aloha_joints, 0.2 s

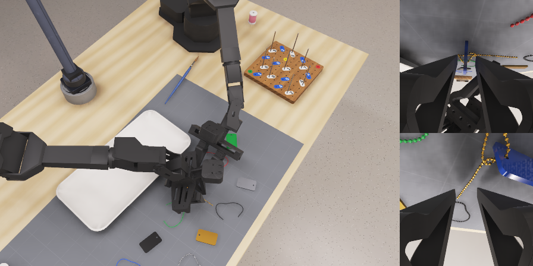R joints 49 58 38 -5 55 10, 523 32 24, 37 31 -88, -64 76 -1, 21. L joints 32 33 97 80 35 -109, 468 74 29, 17 -78 -60, 97 22 -1, 18. Camera 768 -226 885, -38 38 -84, 69 73 1
[0.567, 0.578, 1.698, 1.405, 0.608, -1.902, 0.27, 0.849, 1.020, 0.657, -0.093, 0.967, 0.180, 0.32]

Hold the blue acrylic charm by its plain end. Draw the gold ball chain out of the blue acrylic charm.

[0.578, 0.605, 1.675, 1.427, 0.604, -1.916, 0.00, 0.851, 1.047, 0.633, -0.092, 0.966, 0.182, 0.32]
